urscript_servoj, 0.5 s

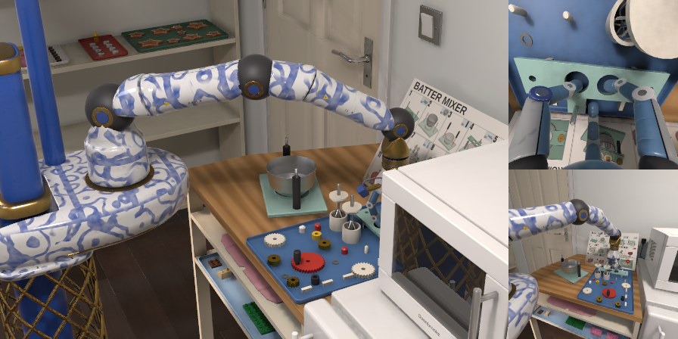R joints 35 71 15 49 -17 62 -88, 609 -308 831, -1 -1 -100, 41 91 -1, 38, tips 0 -27 146, 23 14 146, -24 14 147. Torso joints 564. Base. Camera -266 -1564 1753, 35 82 -45, 91 -41 -4
servoj([0.6130, 1.2307, 0.2634, 0.8566, -0.2963, 1.0841, -1.5298])
rq_move(186)
set_thumb([0.000, -0.027, 0.146])
set_index([0.023, 0.014, 0.146])
set_middle([-0.024, 0.014, 0.147])
set_torso([0.564])
set_base([0.000, 0.000, 0.0000])

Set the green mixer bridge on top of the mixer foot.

servoj([0.6126, 1.2371, 0.2623, 0.8576, -0.2973, 1.0747, -1.5294])
rq_move(198)
set_thumb([0.000, -0.022, 0.146])
set_index([0.020, 0.012, 0.146])
set_middle([-0.020, 0.012, 0.147])
